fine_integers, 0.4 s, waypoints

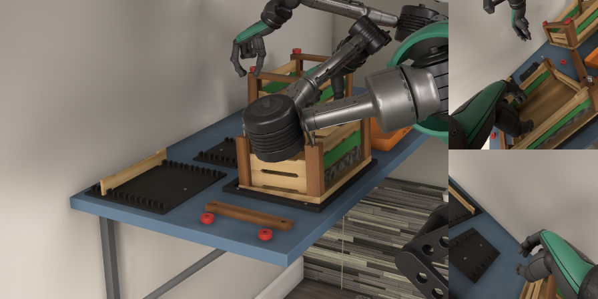R 671 -164 187, -1 0 -100, 98 18 -1, 20, tips 15 29 124, 24 64 125, 6 64 125, -10 40 66, -22 39 59. L 386 14 169, 8 0 -100, -99 14 -8, 45, tips 15 -17 124, 24 -76 125, 7 -77 126, -10 -40 66, -21 -39 60. Base. Camera -284 1435 667, 51 -79 -35, -84 -54 -3
67149,-16449,18748,-20104,-24035,53,1983,1494,2928,12416,2369,6412,12544,647,6409,12537,-1018,4003,6572,-2169,3935,5921,38569,1427,16946,-20166,23295,-832,4453,1455,-1696,12427,2369,-7631,12522,664,-7668,12557,-1010,-4040,6562,-2123,-3857,5954,0,0,0

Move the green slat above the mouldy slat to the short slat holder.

67103,-16384,18841,-20104,-24042,42,2000,1456,2963,12423,2376,6432,12549,651,6428,12545,-1022,3993,6572,-2135,3942,5865,35334,-219,15897,-21643,21779,-899,4399,1462,-1697,12429,2368,-7640,12521,662,-7629,12552,-1013,-4042,6578,-2095,-3859,5955,-4,-7,0
